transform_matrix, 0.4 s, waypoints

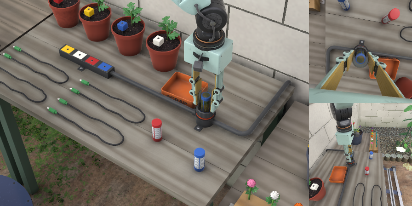R 725 563 97, 0 1 -100, -100 0 0, 49. Camera 1289 -447 1254, -43 56 -71, 82 57 -4
matrix: 0.005 -1.000 -0.001 0.725 -1.000 -0.005 0.006 0.563 -0.006 0.001 -1.000 0.097; gripper: 0.049

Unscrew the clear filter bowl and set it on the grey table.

matrix: 0.637 -0.771 -0.001 0.724 -0.771 -0.637 -0.004 0.561 0.003 0.004 -1.000 0.101; gripper: 0.040
